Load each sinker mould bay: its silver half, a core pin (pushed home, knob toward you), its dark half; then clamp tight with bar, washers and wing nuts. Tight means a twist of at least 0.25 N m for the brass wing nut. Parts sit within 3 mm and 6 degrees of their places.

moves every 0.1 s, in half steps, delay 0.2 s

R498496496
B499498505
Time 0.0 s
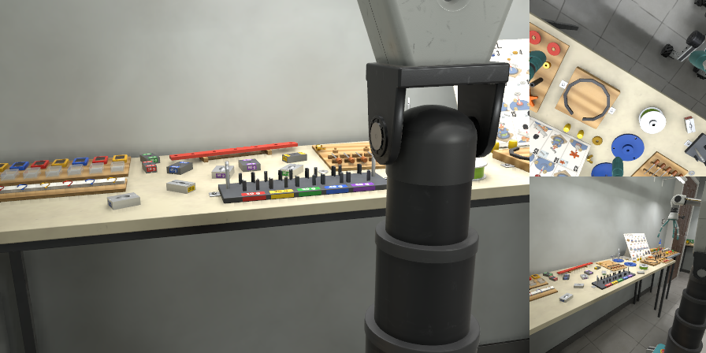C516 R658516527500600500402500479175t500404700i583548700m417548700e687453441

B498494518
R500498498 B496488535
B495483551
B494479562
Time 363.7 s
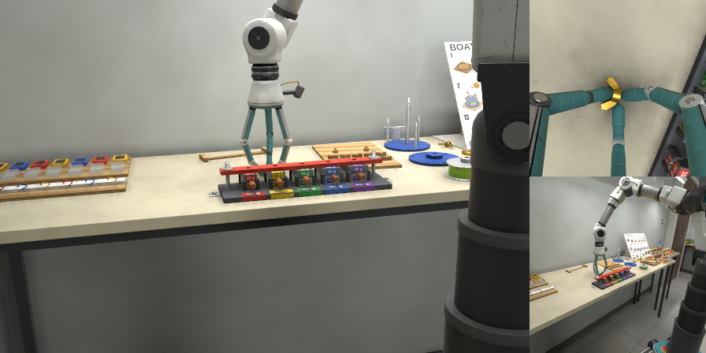C516 R497583556500600500489500401016t500485700i511507698m488508699e545434550

hold
R500496497m498501500
R500490497
R500484497i501500500
R502476496
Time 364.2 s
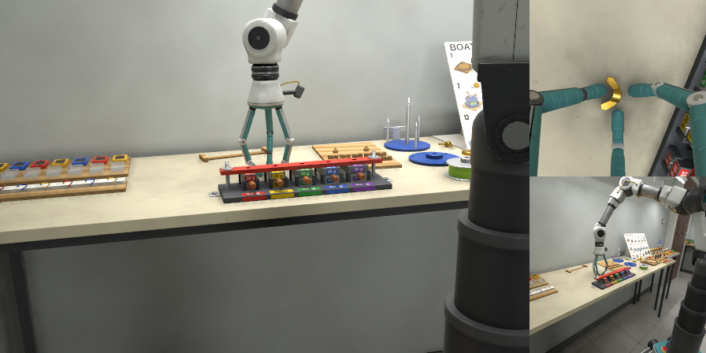C516 R497583556500600500489500401029t500479700i518510699m482511699e545434550

R503466497
R503450497
R507438502
R520448514
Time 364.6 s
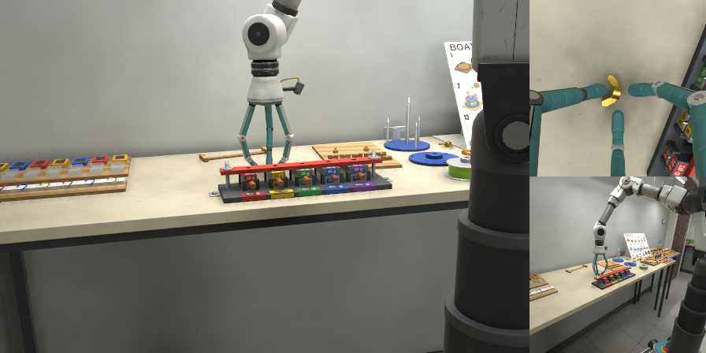C516 R497580556500600500489500401030t500479700i518510699m482511699e547431549

R532466525
R531484524
hold
R510496505
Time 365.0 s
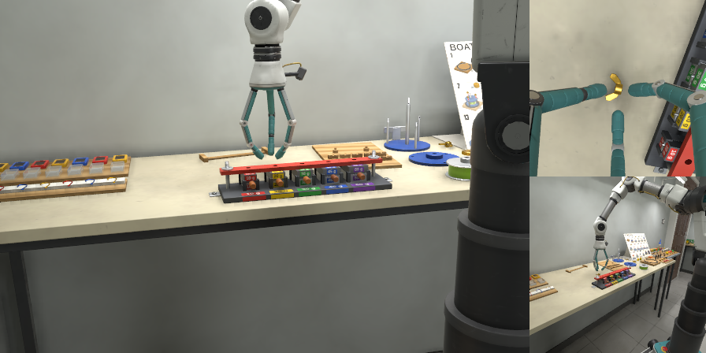C516 R500573559500600500489500401030t500479700i518510699m481511699e553426550

hold
hold
R495510475500480500500
R489522457500462500500
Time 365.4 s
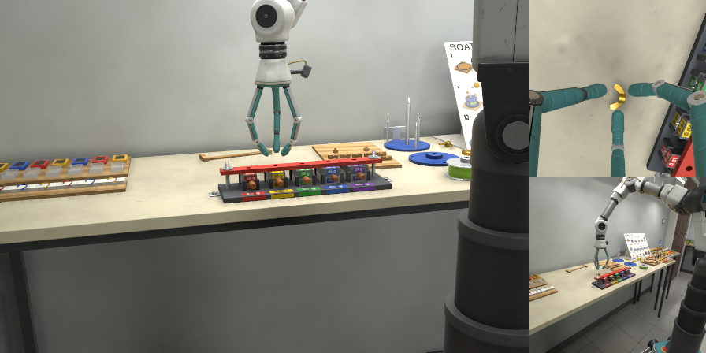C516 R502572560500600500489500401030t500479700i518510699m481511699e554426551

R485536442500452500500
R486540446500454500500
R490532461500466500500
R496522477
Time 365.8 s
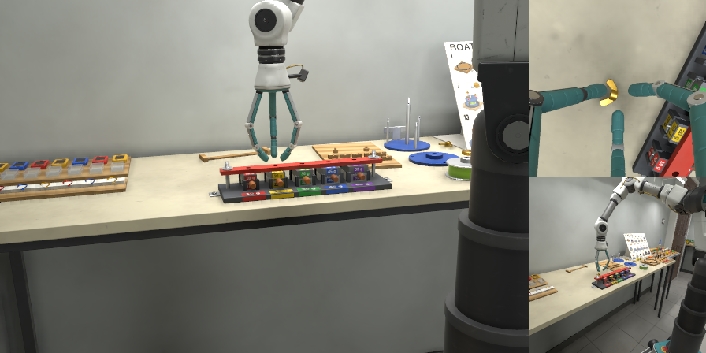C516 R500576555500600500507500400030t500479700i518510699m481511699e549429550

hold
hold
R503502492
R505502490
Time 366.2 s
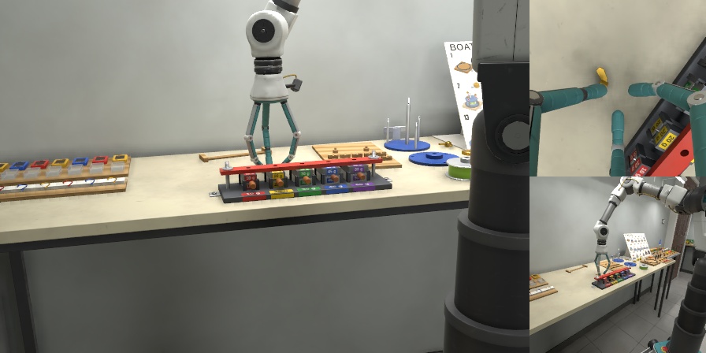C516 R499579551500600500518500402030t500478700i518510699m481511699e547431549

R507502486
R507502484
R507504481t500501500
R506506482
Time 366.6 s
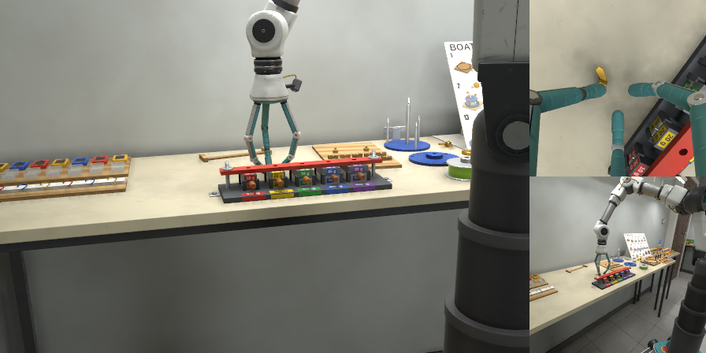C516 R499579550500600500518500402030t500479699i518510699m481511699e546430549

R504504483
R503502485e508514509
R504500486t500498501e513516512
R504496486e520512514
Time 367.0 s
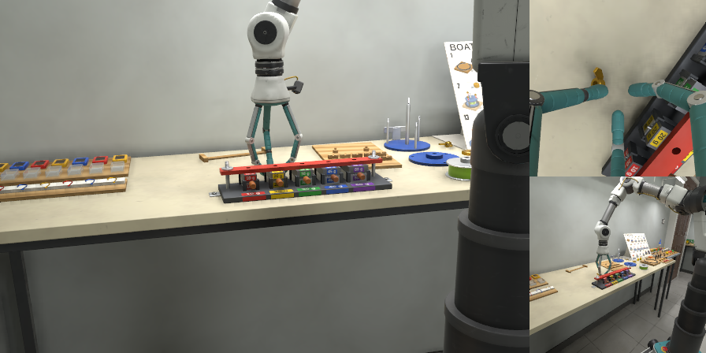C516 R500580548500600500518500402029t500480699i518510699m481511699e545430548

R504490489e516504510
R503480492
R505468512
R509460535
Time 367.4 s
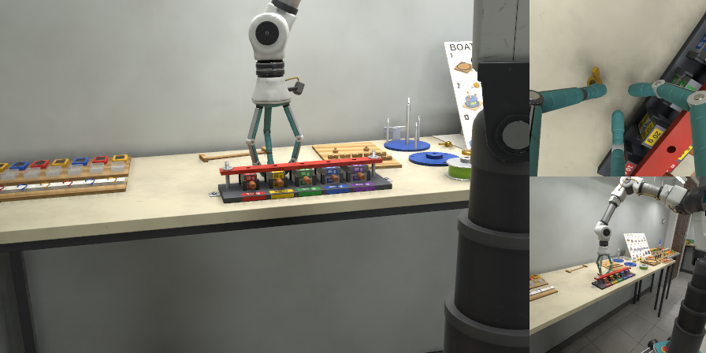C516 R500580546500600500518500402030t500478700i518510699m481511699e547430550

R511464556
R512474561
R508486546
R507492526
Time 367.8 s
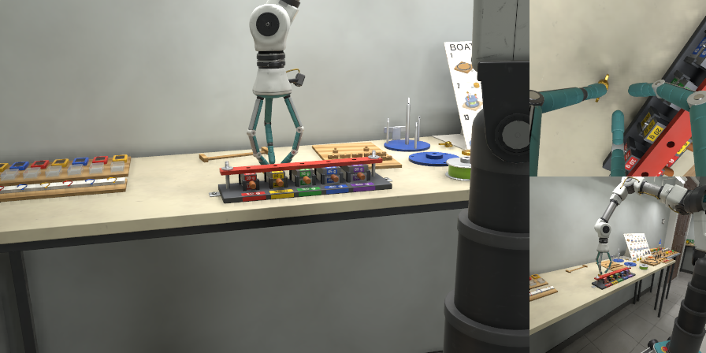C516 R501575552500600500518500402030t500478700i518510699m481511699e554429552

hold
hold
hold
hold
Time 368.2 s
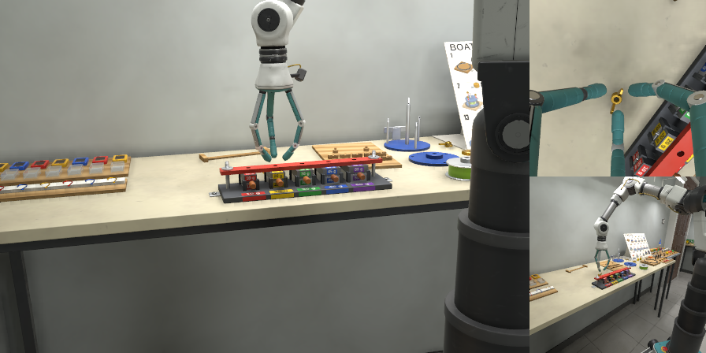C516 R502574557500600500518500402030t500478700i518510699m481511699e556429553

R490514488501490502500
R479530479501480502500
R478546477500478500500
R483552483500484500500
R492540491
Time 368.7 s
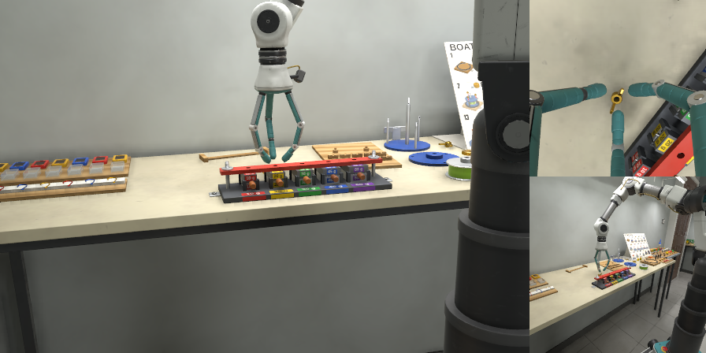C516 R500578555500600500525500403030t500478700i518510699m481511699e552432552

R499522496
hold
hold
hold
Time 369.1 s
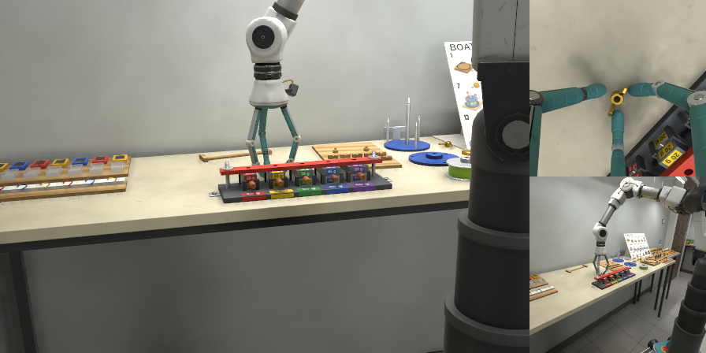C516 R499583554500600500529500404030t500478700i518510699m481511699e550436552

Rt500504499i498499500m502499500
Rt500507499i496498500m504497500
hold
Rt500504500i496498500m504498500
Rt500504500i496498500m504498500
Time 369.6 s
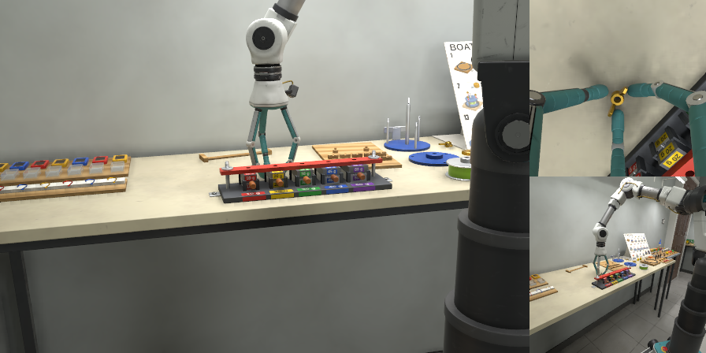C516 R499583554500600500529500404023t500484699i516509699m484509699e550436552

Rt500504500i496498500m504498500
Rt500501500i496498500m504497500
Rt500499500i501500500m504497500
Rm501499500
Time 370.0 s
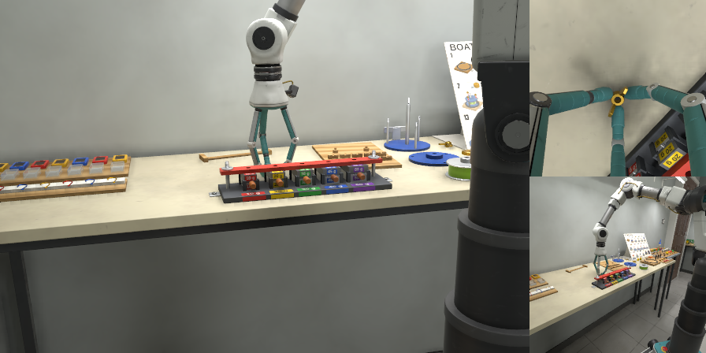C516 R499583554500600500529500404015t500487700i512507699m488508700e550436552

Rt500506498i495497498m505497498
Rt500508498i492495498
Rt500506498i494496498m503498498
Rt500504499m504497498
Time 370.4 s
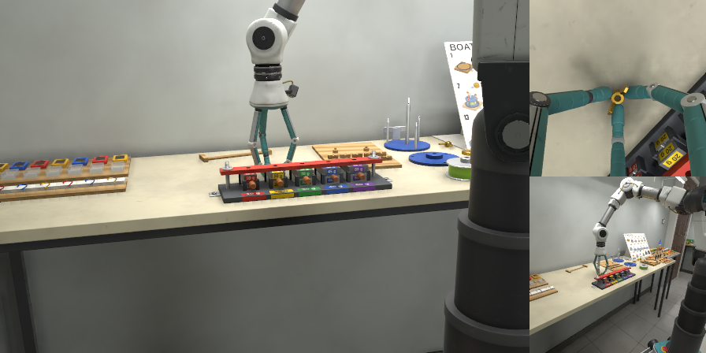C516 R499583554500600500529500404013t500487699i512507699m490506700e550436552

Rt500504499i495495498
Rt500505499m505496498
hold
hold
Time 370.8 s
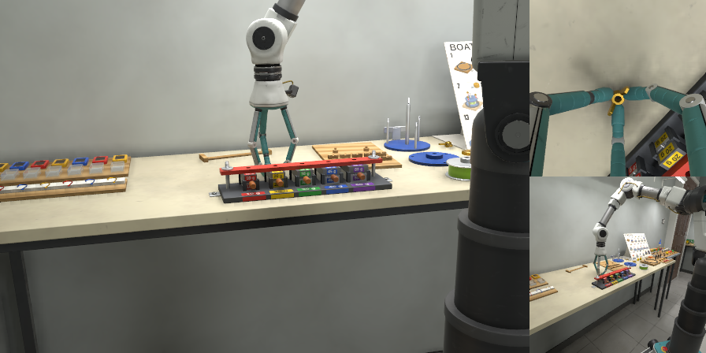C516 R499583554500600500528500404013t500487699i511507699m490506699e550436552

R502492496t500506498i494494498
R500486497
R500480497i494494497
R500472497500498500500m506496498
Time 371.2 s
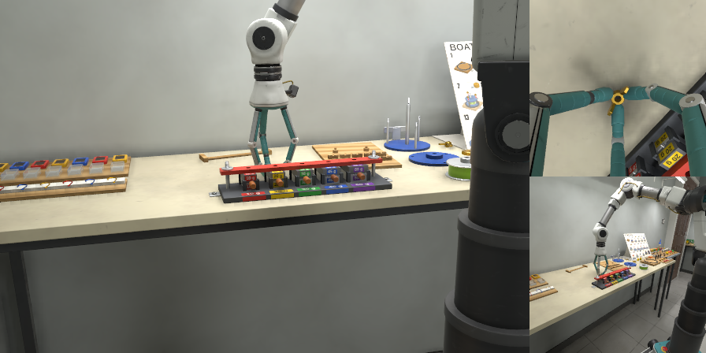C516 R499583554500600500528500404012t500487699i511507700m490506699e550436552

R499454493500488500500
R495438488500474500500i494494497
R486430478500450500500t500507498
R481436469500426500500i493493497
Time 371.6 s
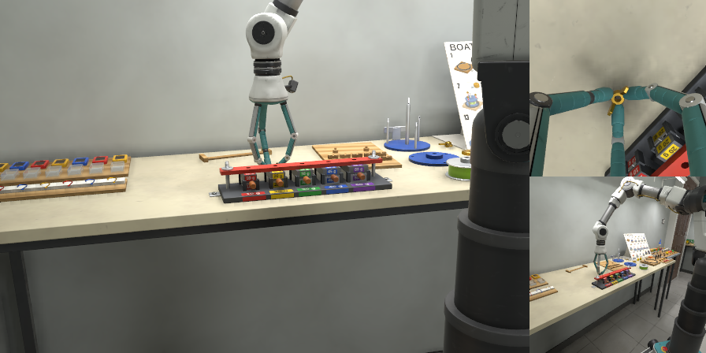C516 R499579554500600500531500405012t500487699i511507699m490506699e552432552

R476448463500408500500
R472460461500400500500m506495498
R472472458500396500500
R472478458500396500500
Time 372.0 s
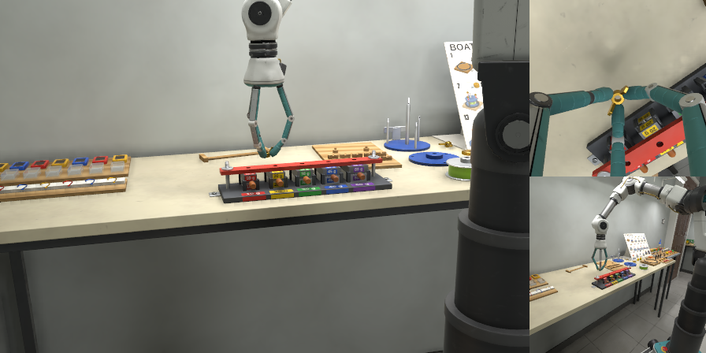C516 R495569550500600500564500423012t500487699i511506699m490506699e554429552

R472482458500396500500
R472484458500396500500
R472484458500394500500
R471486457500394500500e493522504
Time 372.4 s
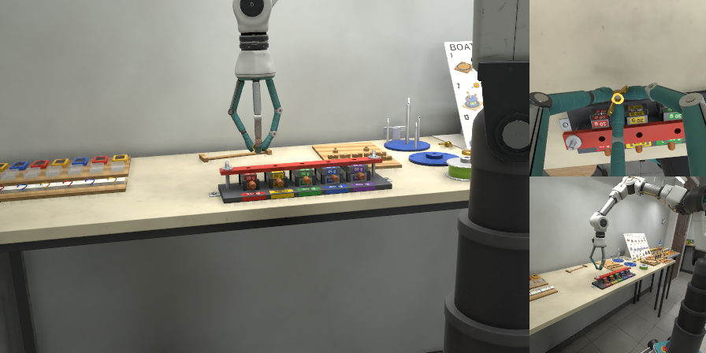C516 R491566544500600500595500468012t500487699i511506699m490506699e553430552

R471488457500394500500
R472490458498394501500
R470490459498394501500
R472492458498394501500
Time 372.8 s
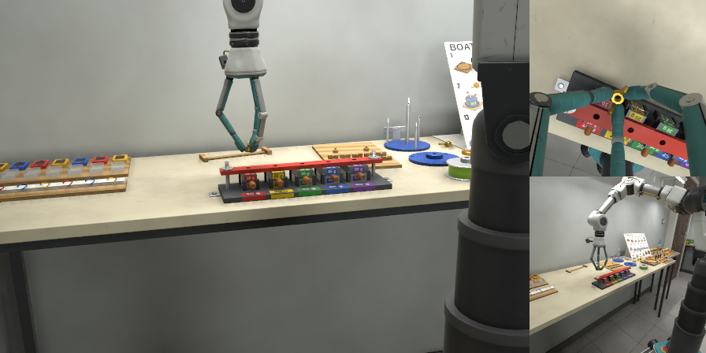C516 R487565537501600500597499523012t500487699i511506699m490506699e550432551

R472494458501394502500
R472496458501396502500
R472498458501398502500
R473498460500402500500
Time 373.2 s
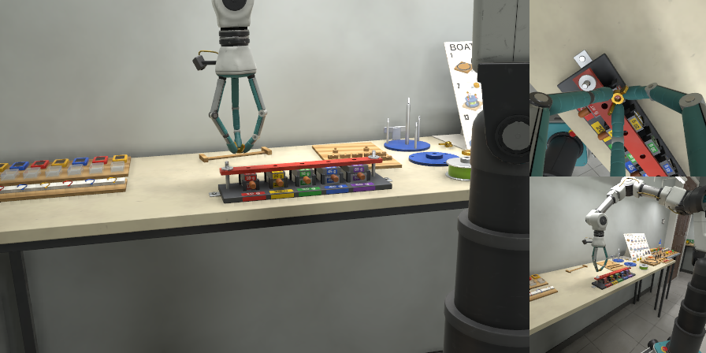C516 R482564532500600500570500572012t500487699i511506699m490506699e547434550

R476498466500414500500
R484498472500430500500
R490496482500454500500
R495496488
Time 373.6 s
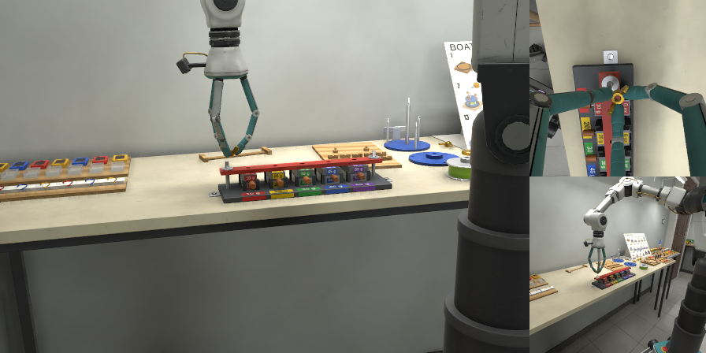C516 R477564526500600500522500597012t500487699i511506699m490506699e543436549

hold
Ri493492497m505495498
hold
hold
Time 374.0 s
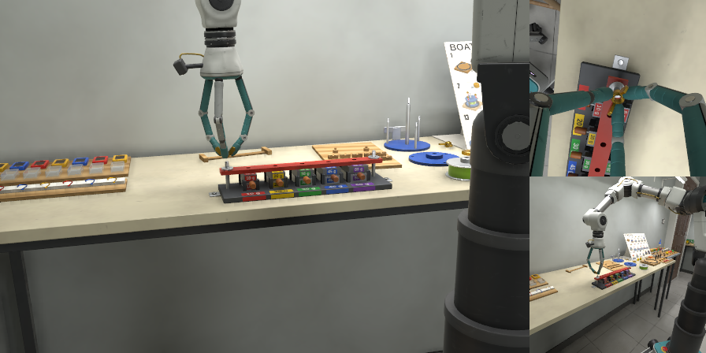C516 R477564525500600500512500599012t500487699i512506699m490506699e542436549

R503502497e500498500
R506506498e495498497
R505508496
R503506497
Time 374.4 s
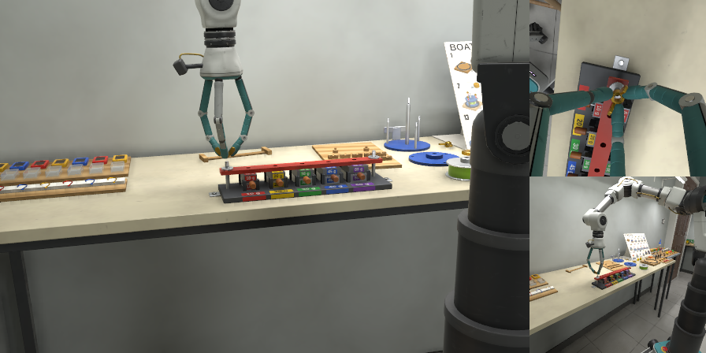C516 R477564525500600500512500599012t500487700i512506699m490506699e542435548

R503506497
R502506499
Re496502498
R500504497t500508497i493493497m504495498
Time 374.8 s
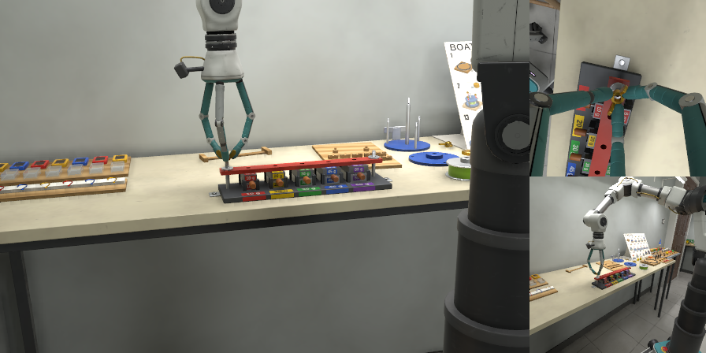C516 R477566524500600500512500599012t500487700i512506699m490506699e541435548

hold
hold
hold
hold
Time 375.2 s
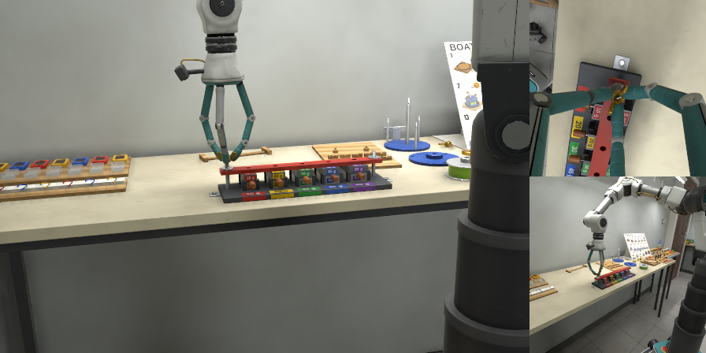C516 R477567524500600500512500599012t500487699i512506699m490505699e540435547

R502502496
R502506496e496502498
R503508497e490502495
R502506499
hold
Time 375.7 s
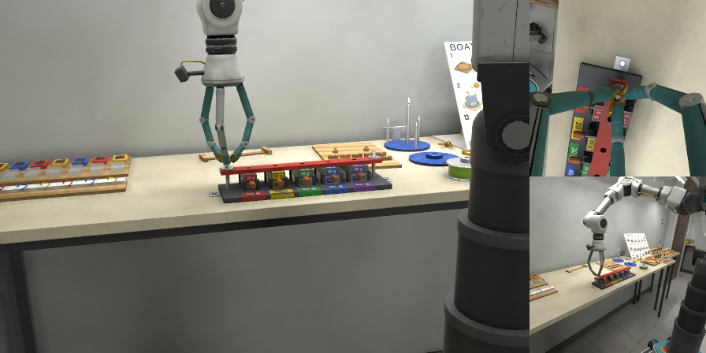C516 R477568524500600500512500599012t500487699i512506699m490505699e539435547

R500500497500508500500
R502498496500546500500
R502498496500592500500
R502498496500628500500
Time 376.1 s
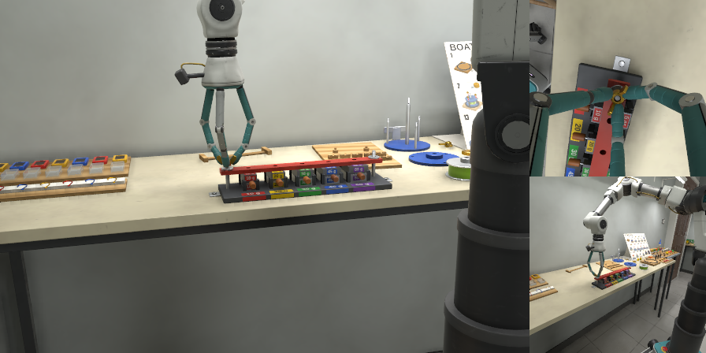C516 R477568524500600500522500598012t500487699i512505699m491506699e538434546

R500498494500640500500i492495497m502493498e495492494
R502498496500608500500t500506498i494497498m501495499
R502498496500566500500
Ri494497498
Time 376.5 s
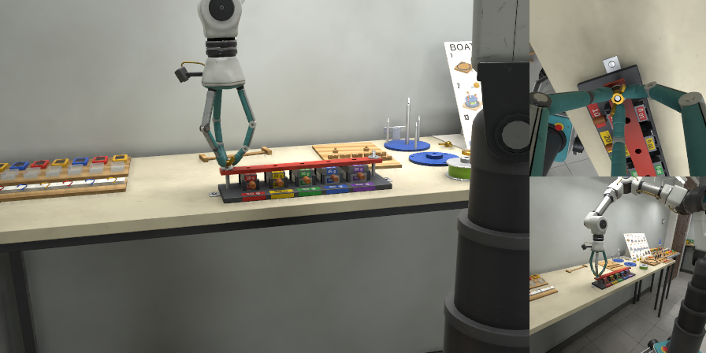C516 R477568524500600499577500564013t500487699i512505699m491507699e537432544

hold
hold
hold
Rt500504499i495498499m501496499
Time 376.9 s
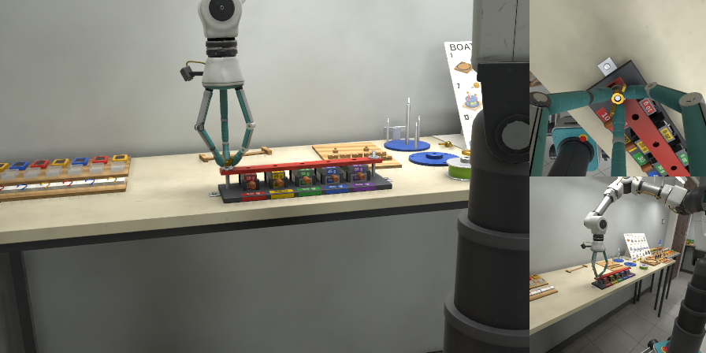C516 R477568524500600499581500558014t500486700i513506700m491507699e537432544

Rt500502500i498499500m500499500
R502496499t500499500i501500500m499500500
R504496499t500499500i501500500m498501500
R506494500t500498500i502501500m498501500
R507492502t500498500m497501500
R507490502t500495500i505503500m494503500
R508490503t500488499i509506500m489505500
R510490502t500484499i511508500m487506500
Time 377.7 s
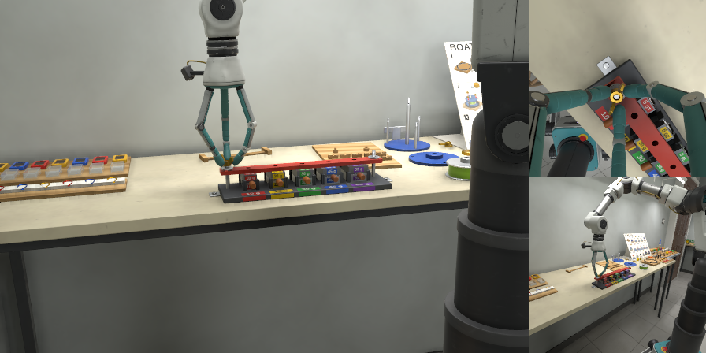C516 R478568525500600499581500558020t500483700i515507700m488509699e538431545

R510490502t500491500
R510490502
R507492505
R502494514t500501500
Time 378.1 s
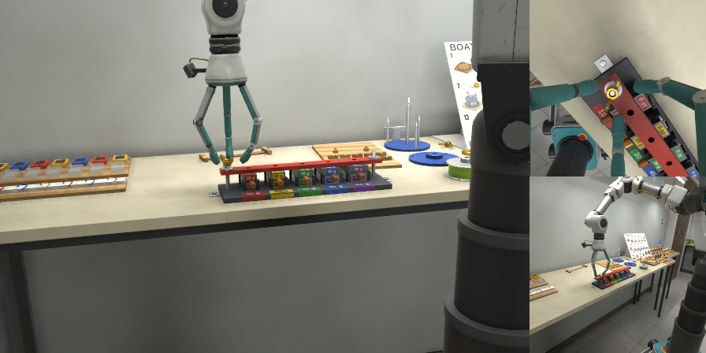C516 R479567525500600499581500558048t500468699i526515700m475515700e539430545

R497496527
R502496536
R513498539
R529498533
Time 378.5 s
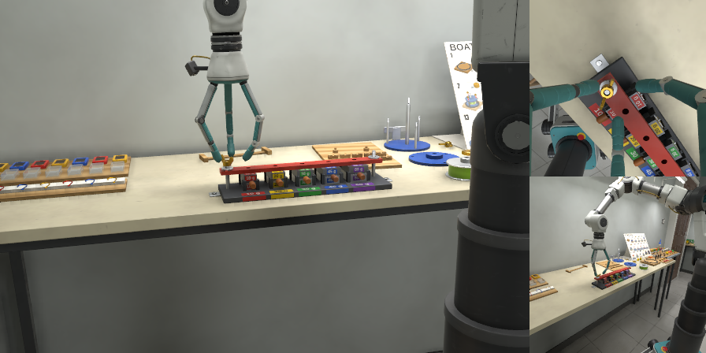C516 R479566528500600499581500558048t500469699i527515700m474515700e541431546

R541498523
R548498507t500504500
R548498488t500506499
R541498470t500507499
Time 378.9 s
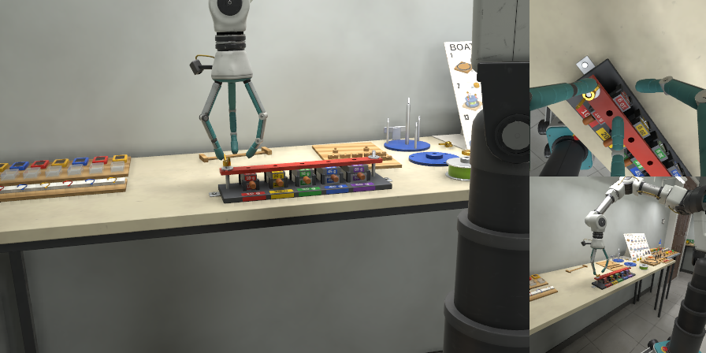C516 R482566533500600499581500558051t500465700i527515700m474515700e546431549

R530498456502500499500t500506499
R510498450
R494498447
R474498457
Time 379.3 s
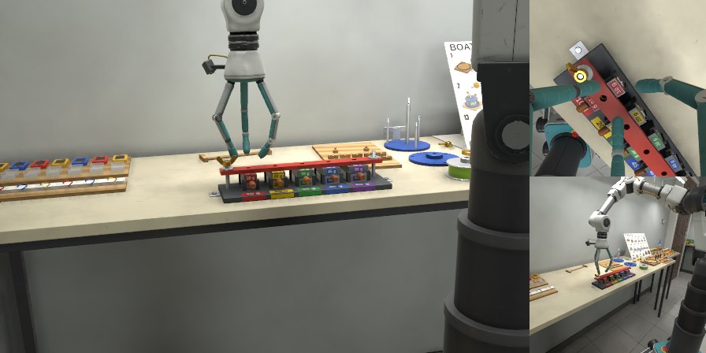C516 R488566530500600500582500558047t500472699i527515700m474515700e546428548

R461500470t500497501
R454500489t500495501
R454500508t500493501
R463498524t500492502
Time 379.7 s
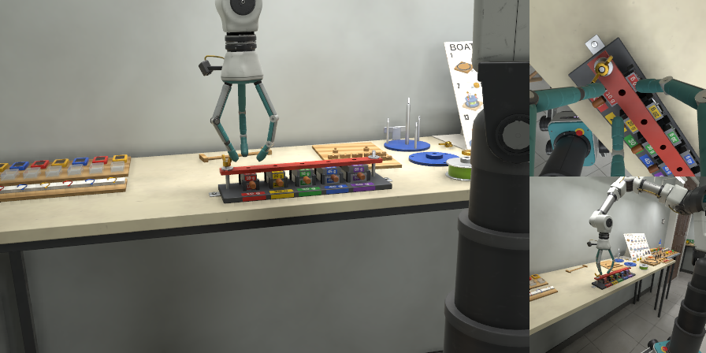C516 R485566524500600500582500558044t500476698i527515700m474515700e541428545

R474498538t500492502
R494498545t500494501e524522522
R511498546e536518527
R528498536
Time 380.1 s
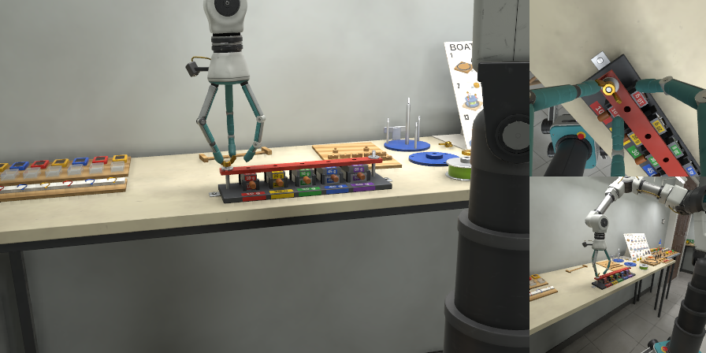C516 R479566527501600500581500558050t500467700i527515700m474515700e540431546

R541498526t500503499
R548498507t500505499
R549498490t500507499
R542498469t500509499
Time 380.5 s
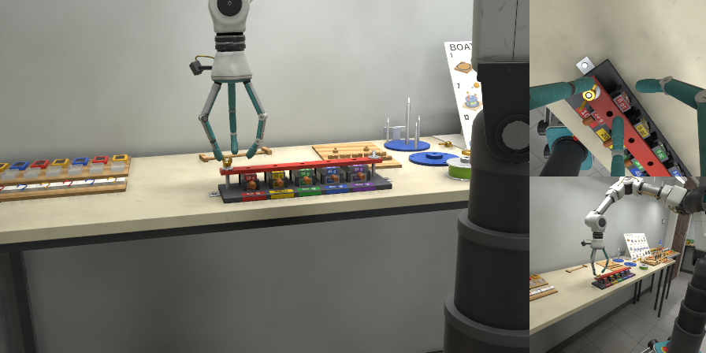C516 R482566533500600500581500558053t500462700i527515700m474515700e546431549

R532498457t500510499
R512498450t500507499
R495498449t500504499
R475498458
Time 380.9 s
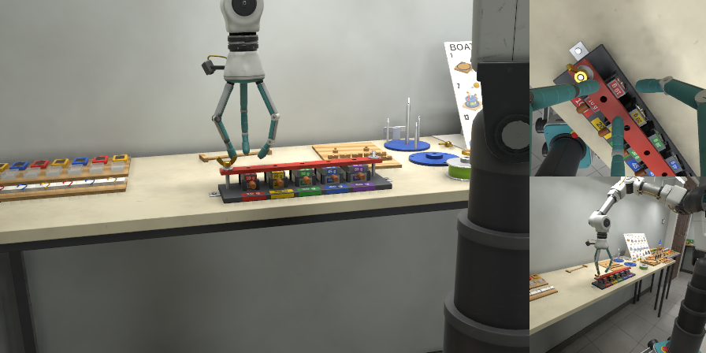C516 R488566530500600500582500558047t500471699i527515700m474515700e546429549

R461500470t500496501
R454500489t500494501
R454500508t500491502
R463500524t500491502
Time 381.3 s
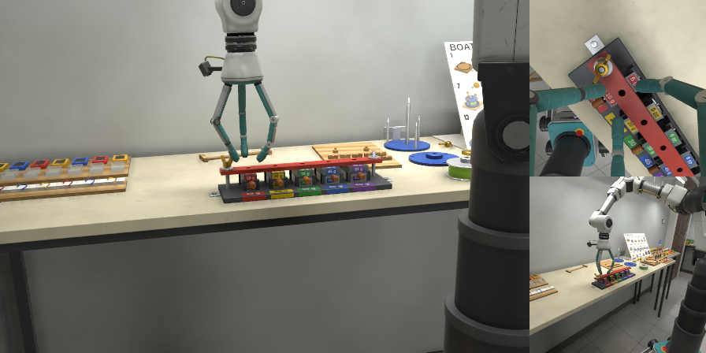C516 R485566524500600500581500558043t500477698i527515700m474515700e541429546

R474498538t500492502
R492498543t500494501
R511498546
R530498538
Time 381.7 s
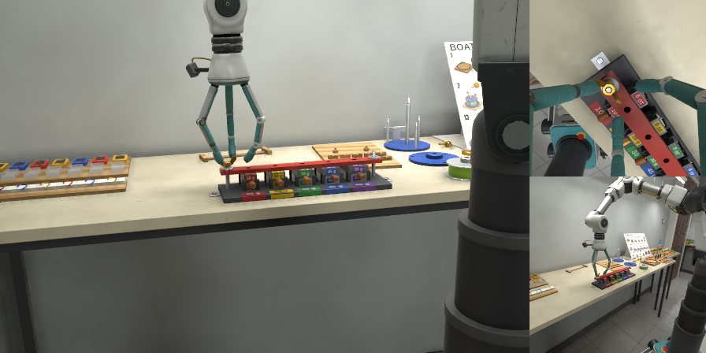C516 R479567527501600500581500558050t500467700i527515700m474515700e540432546

R542498525t500503499
R548498507t500505499
R549498490t500508499
R542498469t500509499
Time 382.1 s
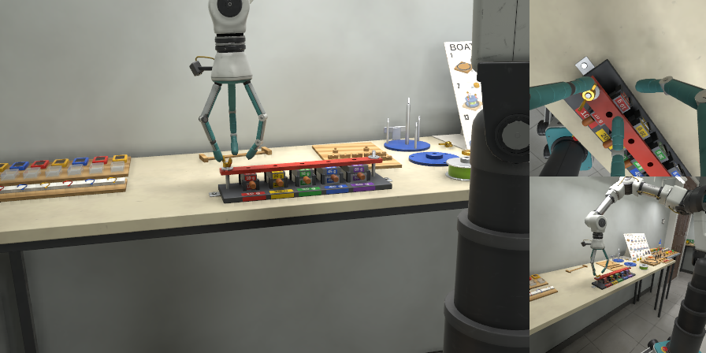C516 R482567533500600500581500558053t500462700i527515700m474515700e546431549

R532498457t500510499
R512498450t500506499
R494498447
R475498456t500499500
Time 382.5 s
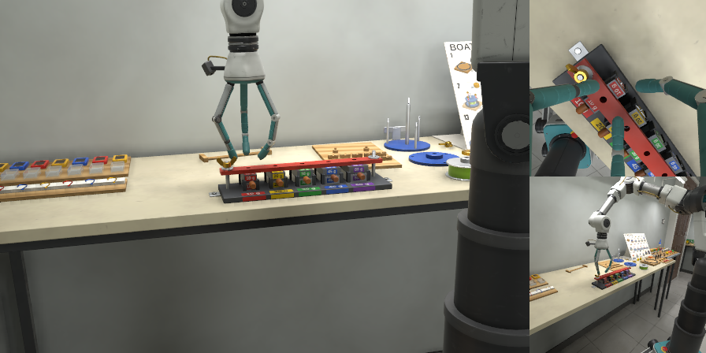C516 R488567530500600500582500558047t500472699i527515700m474515700e546429549

R461498470t500496501
R456498488t500494501
R456500507t500492501
R463500524t500492501
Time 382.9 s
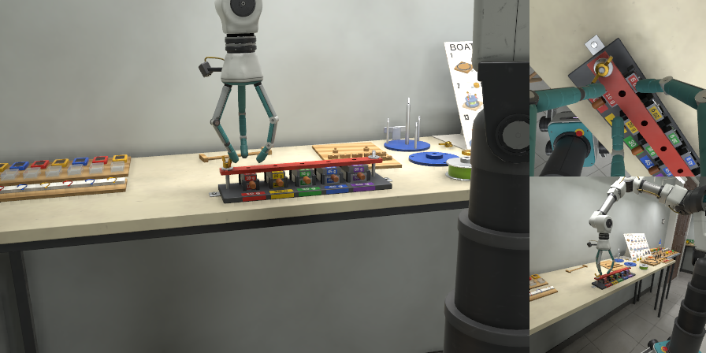C516 R485567524500600500582500558044t500476698i527515700m474515700e541429546

R474498538t500493501
R494498545t500494501
R511498546
R528498536
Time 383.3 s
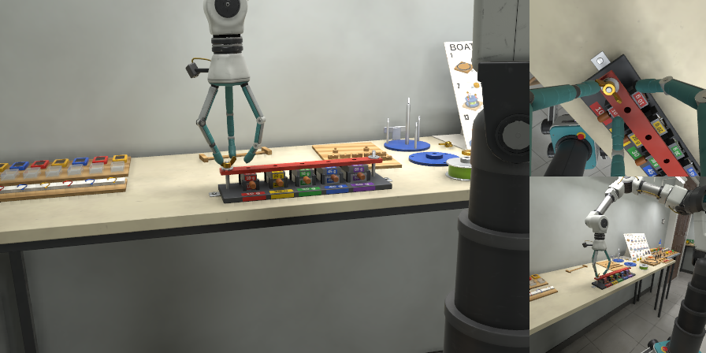C516 R479567527501600500581500558050t500467699i527515700m474515700e540431546

R541498526t500503500
R548498507t500505500e542500522
R549500490t500508500e531498515
R543500471t500509499
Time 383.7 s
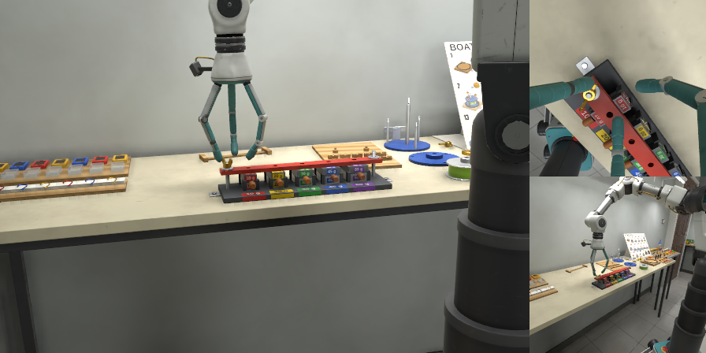C516 R482567533500600500581500558053t500462700i527515700m474515700e545431549

R533498459t500509499
R511498451t500506499
R495498451t500504499
R489498462
